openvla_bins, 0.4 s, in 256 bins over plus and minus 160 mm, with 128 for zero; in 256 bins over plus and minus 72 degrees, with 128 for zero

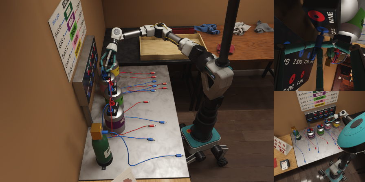R -227 -150 1456, -26 94 -20, 90 17 -41, 12, tips 0 -17 200, 11 6 199, -6 5 198. Base. Camera 1181, -2 -71 -70

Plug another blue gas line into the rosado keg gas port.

128 133 134 128 128 128 0 128 128 128 128 128 128 129 128 127 128 128 128
